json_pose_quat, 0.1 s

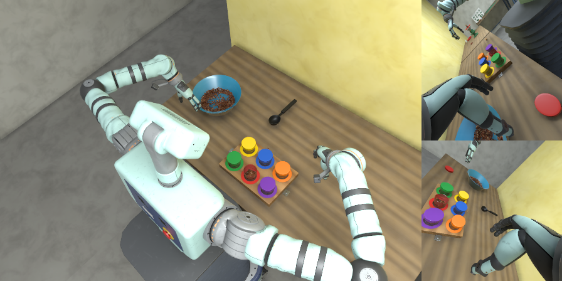R 418 -238 254, -1 0 -100, 57 82 0, 68, tips 13 -1 105, 18 80 105, 3 80 105. L 356 362 158, 1 0 -100, -16 99 0, 74, tips 13 4 105, 18 -83 105, 3 -83 105. Base. Camera -123 -466 1292, 30 46 -83, 70 -70 -13
{"right": {"position": [0.418, -0.238, 0.254], "rotation": [0.004, -0.301, -0.954, 0.000], "gripper": 0.068, "thumb": [0.013, -0.001, 0.105], "index": [0.018, 0.080, 0.105], "middle": [0.003, 0.080, 0.105]}, "left": {"position": [0.356, 0.362, 0.158], "rotation": [0.003, -0.082, 0.997, 0.001], "gripper": 0.074, "thumb": [0.013, 0.004, 0.105], "index": [0.018, -0.083, 0.105], "middle": [0.003, -0.083, 0.105]}, "base": [0.000, 0.000, 0.000]}

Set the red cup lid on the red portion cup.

{"right": {"index": [0.017, 0.080, 0.105]}, "left": {"position": [0.324, 0.361, 0.126], "rotation": [-0.002, -0.008, 1.000, 0.000], "middle": [0.004, -0.082, 0.105]}}
